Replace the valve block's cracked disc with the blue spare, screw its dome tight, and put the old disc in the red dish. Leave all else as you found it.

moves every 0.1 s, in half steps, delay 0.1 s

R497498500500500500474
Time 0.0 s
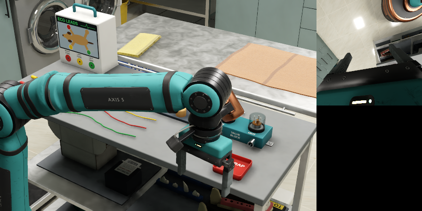C530 R517675473500600500424500565110

R501498507
R504500517500502500500
R514502543500512500500
R525504570500526500500
R538506595502538499500
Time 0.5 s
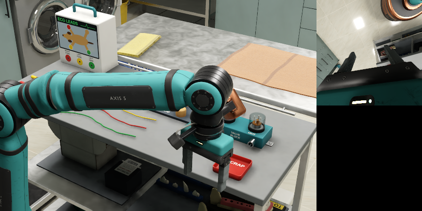C530 R519676477500600500426500568084

R545508613500544497500
R548510623500546497500
R549510628500548500500
R550510629502550499500
R550510629502550499500
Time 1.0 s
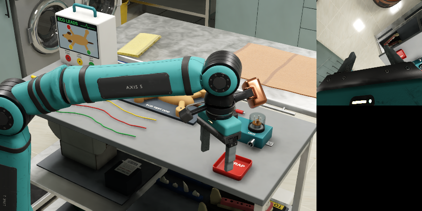C530 R529678501500600499452500588084

R548510630502550499500
R548512630502548499500
R550512629502548499500
R550512629502548499500
R550514629502550499500
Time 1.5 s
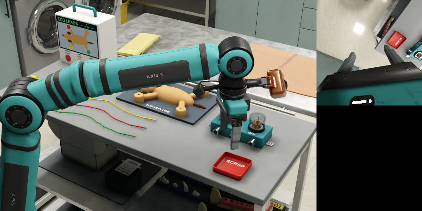C530 R540681529500600500486500599084

R552516628502550499500
R550516629500550500500
R549516628500548500500
R549518628500548500500
R549518628502548499500
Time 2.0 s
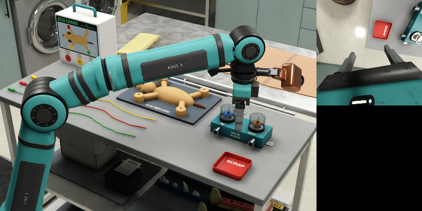C530 R551685556500600499522501597084

R549522628502550499500
R549522628502550499500
R550526626502550499500
R550530626502548499500
R549534625500548500500
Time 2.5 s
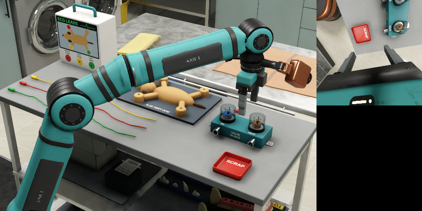C530 R563690583500600500556500583084

R548538623500548500500
R547546622500550500500
R544554616502550499500
R538566598502546499500
R526574571502542499500
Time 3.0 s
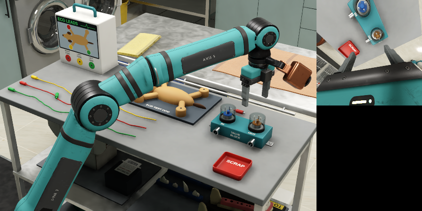C530 R573700608500600500582500558084

R515566542500532500500
R505548519
R498528507
hold
hold
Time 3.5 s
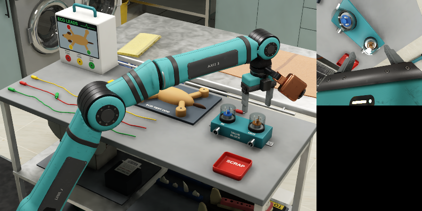C530 R576712616500600499590500543084

hold
hold
hold
hold
R496494498
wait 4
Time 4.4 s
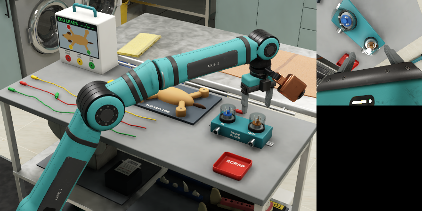C530 R576712615500600500590500543084

R499502498500506500500
R502512496500512500500
R506532495502522499500
R508548494502528499500
R506556495500534500500
R502554496500534500500
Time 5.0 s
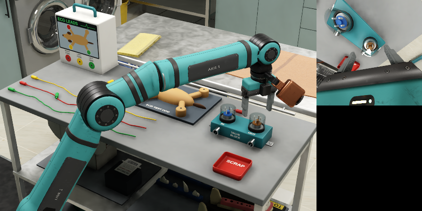C530 R577717615500600500594500533084

R499542498500528500500
R497526500500522500500
R497512500
hold
hold
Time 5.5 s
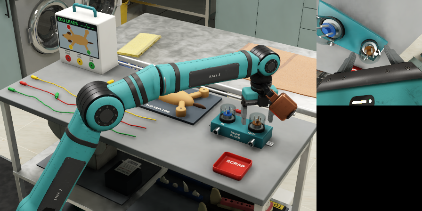C530 R578725614500600500599500515084

R497496500
hold
hold
R497496500500500500460
R498496501
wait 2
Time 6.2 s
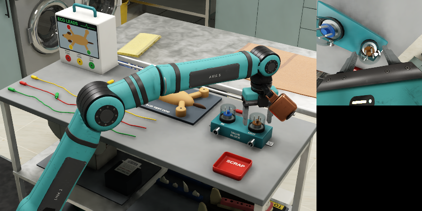C530 R578726614500600500599500514063

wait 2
R497498500502498499500
R497498500502494499500
R497496500500468500500
R497496500500426500500
R496496501500390500500
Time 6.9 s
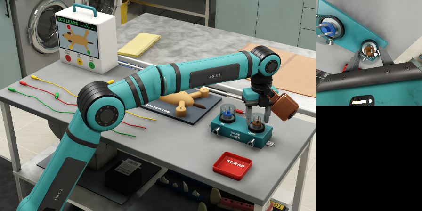C530 R578726614500600500597500523054

R496496501502372499500
R496496501502366499500
R496496501500366500500
R497496500500366500500
R497496500500366500500
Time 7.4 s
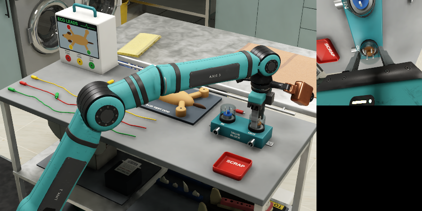C530 R578726614500600500540500592054

R497496500500366500500
R497496500500366500500
R496496501500364500500
R496496501500364500500
R497496500500366500500
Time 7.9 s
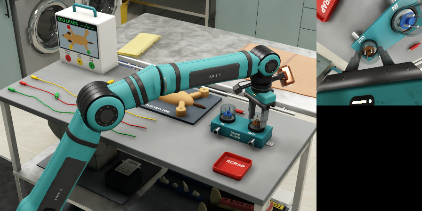C530 R578726614500600500446500584054

R497496500500366500500
R497496500500366500500
R497496500500366500500
R497496500500366500500
R497496500500366500500
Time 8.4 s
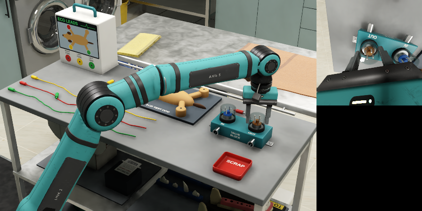C530 R578725615500600500400500502054

R497496500500366500500
R497496500500366500500
R497496500500366500500
R497496500499364498500
R497496500499364498500
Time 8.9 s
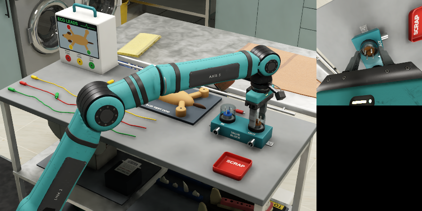C530 R578725614500600500443500418054

R497496500499366498500
R497496500499390498500
R497496500499432498500
hold
hold
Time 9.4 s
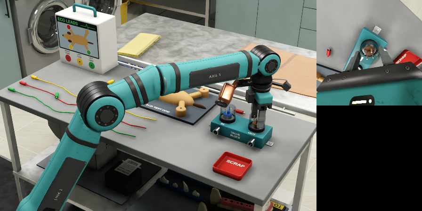C530 R578725614500600500517500402054

R497496500500498500500
hold
hold
R497496500499504498510
R497496500500516500509
R497496500500554500500
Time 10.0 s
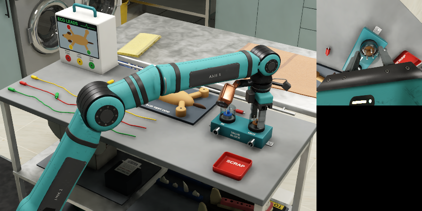C530 R578725614500600500518500402063

R497496500500596500500
R497498500500626500500
R497498500500638500500
R497498500502642499500
R497496500502644499500
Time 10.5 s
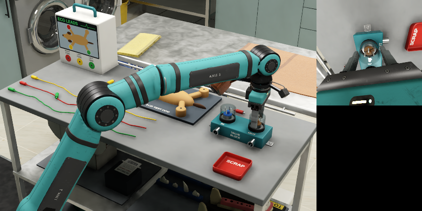C530 R578725614500600500447500415063

R497496500502644499500
R497496500502642499500
R497498500500642500500
R497498500500642500500
R497496500502642499500
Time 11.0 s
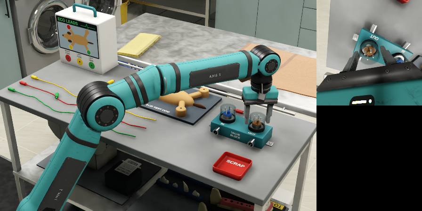C530 R578725614500600500400500504063

R497496500502642499500
R497496500500642497500
R497496500499644498500
R497498500499644498500
R497496500500642500500
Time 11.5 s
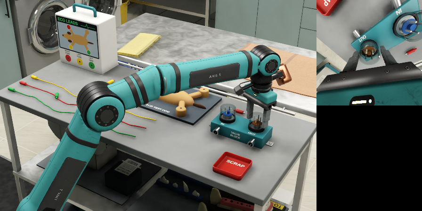C530 R578725614500600500453500589063

R497498500502642499500
R497496500500642500500
R497498500499642498500
R497496500499642498500
R497498500500642500500
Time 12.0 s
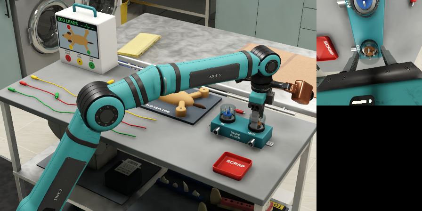C530 R578725614500600500553500585063

R497496500500644500500
R498496501500644500500
R498496501500642500500
R497496500500642500500
R497498500500642500500
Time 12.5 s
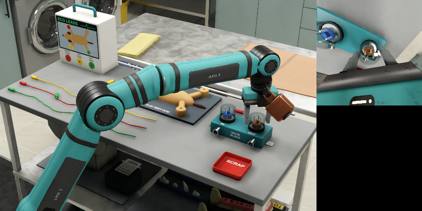C530 R578725615501600500600499497063

R497498500501642502500
R497498500501634502500
R497496500501596502500
R497496500498552501500
hold
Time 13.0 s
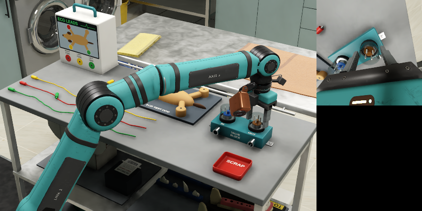C530 R578725614501600500559500419063

hold
hold
hold
R497496500502496499481
R497496500502484499500
R496496498500446500500
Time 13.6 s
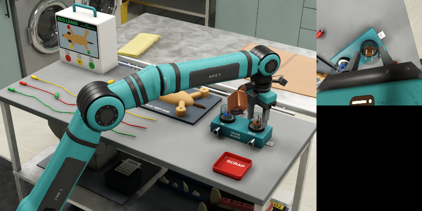C530 R578726614500600500556500417054

R497496500500404500500
R497496500500372500500
R497496500500360500500
R497496500500358500500
R497496500500358500500
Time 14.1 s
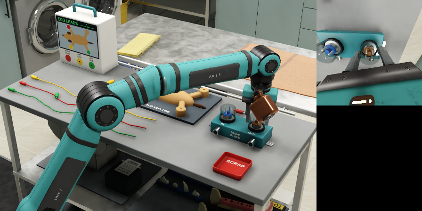C530 R578725614500600500598500478054

R497496500500358500500
R497496500500356500500
R497496500500356500500
R497496500500356500500
R497496500499358498500
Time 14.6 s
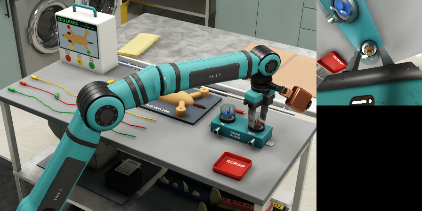C530 R578725615500600500568500574054

R497496500499358498500
R497496500499358498500
R497496500499358498500
R497496500499358498500
R497496500499356498500
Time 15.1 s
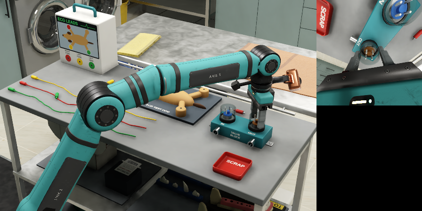C530 R578725614500600500471500596054

R497496500499356498500
R497496500499356498500
R497496500499358498500
R497496500500358500500
R497496500500358500500
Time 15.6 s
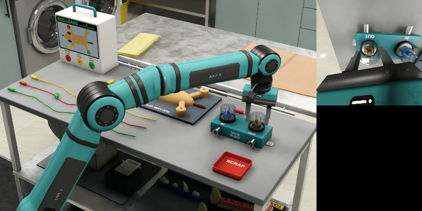C530 R578725614500600500403500523054

R497496500500358500500
R497496500500358500500
R497496500500356500500
R497496500500356500500
R497496500500356500500
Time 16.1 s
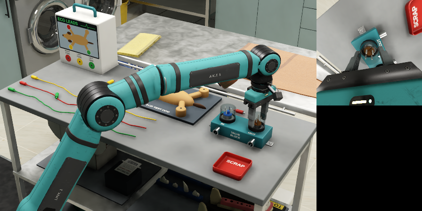C530 R578725614500600500432500427054

R497496500500358500500
R497496500500366500500
R497496500500404500500
R496496501500448500500
hold
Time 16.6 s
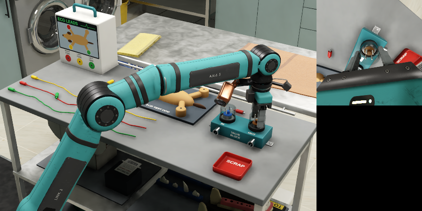C530 R578725614500600500516500401054

hold
hold
hold
R497496500500504500510
R497496500500516500509
R497496500502556499500
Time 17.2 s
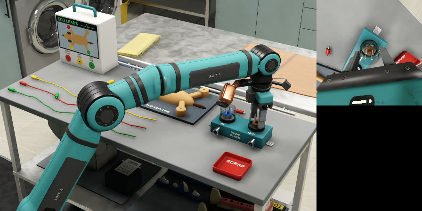C530 R578725614500600500519500402064

R497496500502596499500
R497496500500628500500
R497496500500640500500
R497498500500642500500
R496498498502642499500
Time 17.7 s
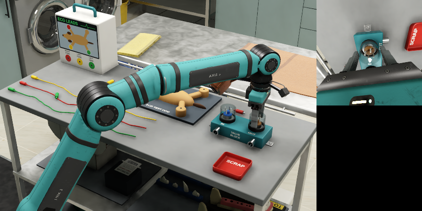C530 R578725615500600499446500416063

R496498498502642499500
R497496500502644499500
R497496500502644499500
R497496500502642499500
R497498500502642499500
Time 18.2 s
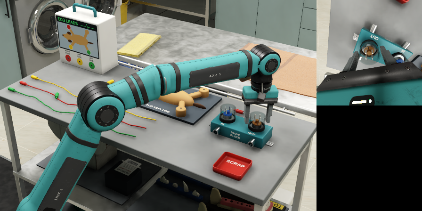C530 R578725614500600500400500504063

R497498500502642499500
R497498500502642499500
R497496500500642500500
R497496500500642500500
R497496500499644498500
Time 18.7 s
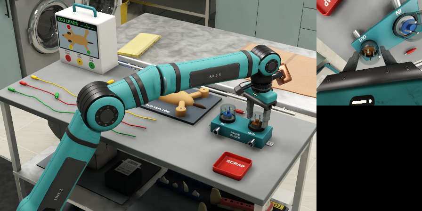C530 R578725614500600500453499588063

R497498500499644498500
R497496500499642498500
R497496500500642500500
R497496500500642500500
R497498500500644500500
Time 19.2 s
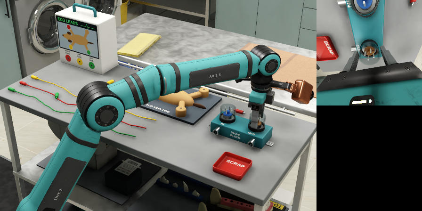C530 R578725614500600500553500585063

R497498500500642500500
R497498500500642500500
R497496500500642500500
R497496500498644501500
R498496501498644501500
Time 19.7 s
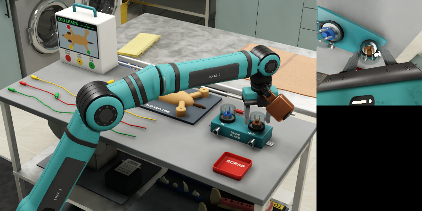C530 R578725614501600501600499497063

R498498501498642501500
R498498501500634500500
R497496500500596500500
hold
R497496500501518502500
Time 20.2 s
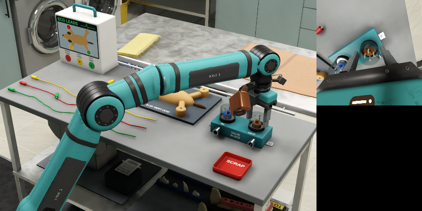C530 R578725614501600500558499419063

hold
hold
hold
R494496499500494500481
R494496499500484500500
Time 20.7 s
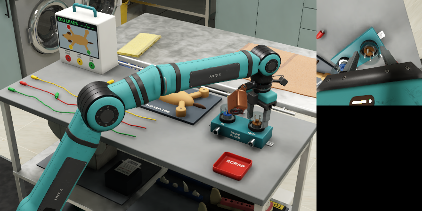C530 R578725614500600500555500416062

R496496498500444500500
R496496498500404500500
R496496498499372498500
R497496500499360498500
R497496500500356500500
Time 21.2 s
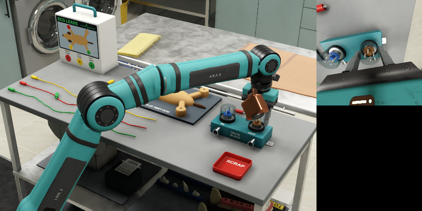C530 R578725614500600500591500458054

R497496500500356500500
R497496500500356500500
R497496500500358500500
R497496500500358500500
R497496500500358500500
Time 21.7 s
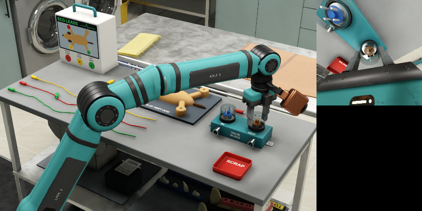C530 R578725614500600500582500557054

R497496500500356500500
R497496500500356500500
R497496500500356500500
R497496500500358500500
R497496500500358500500
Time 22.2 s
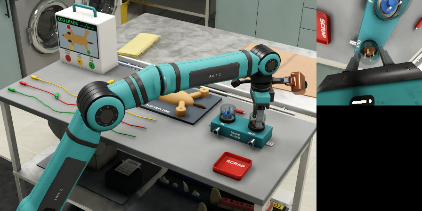C530 R578725614500600500491500600054

R497496500500358500500
R497496500500356500500
R497496500500356500500
R497496500500356500500
R497496500500358500500
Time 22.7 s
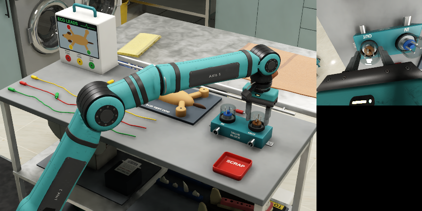C530 R578725614500600500409500542054

R497496500500358500500
R497496500500358500500
R497496500500358500500
R497496500500356500500
R496496501500356500500
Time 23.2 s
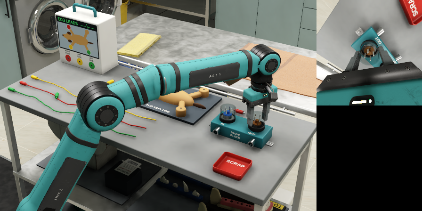C530 R578725614500600500418500443054

R496496501500356500500
R496496501500358500500
R496496501500366500500
R497496500500404500500
R497496500500448500500
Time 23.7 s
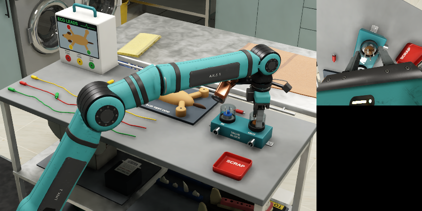C530 R578725614500600500506500400054

hold
hold
hold
hold
R494496499500504500510
R494496499500516500509
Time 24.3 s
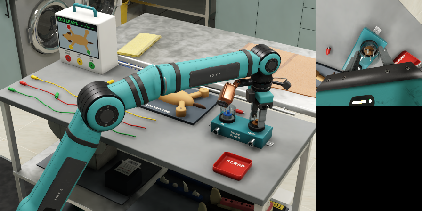C530 R578725614500600500520500402054

R497496500500552500500
R497498500500590500500
R497498500500620500500
R497498500500630500500
R497496500502634499500
